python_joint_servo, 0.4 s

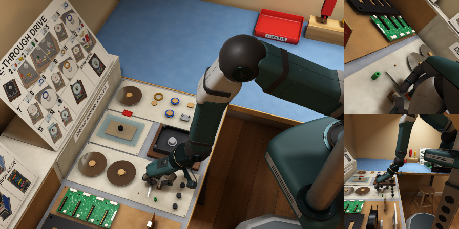R joints -65 58 116 -31 0, 255 455 9, 0 0 -100, 42 91 -1, 3, tips 18 34 107, 18 61 108, 6 43 74. Torso joints 740. Base. Camera -340 606 1145, 59 -19 -79, -31 -95 0
arm.servo_j([-1.135, 1.017, 2.020, -0.537, 0.000])
arm.gripper.move(0.003)
arm.move_thumb(0.018, 0.034, 0.107)
arm.move_index(0.018, 0.061, 0.108)
arm.move_middle(0.006, 0.043, 0.074)
torso.move(0.740)
base.move(0.000, 0.000, 0.000)

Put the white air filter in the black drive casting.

arm.servo_j([-1.135, 1.018, 2.019, -0.536, 0.000])
arm.gripper.move(0.000)
arm.move_thumb(0.018, 0.038, 0.107)
arm.move_index(0.019, 0.052, 0.108)
arm.move_middle(0.006, 0.044, 0.074)
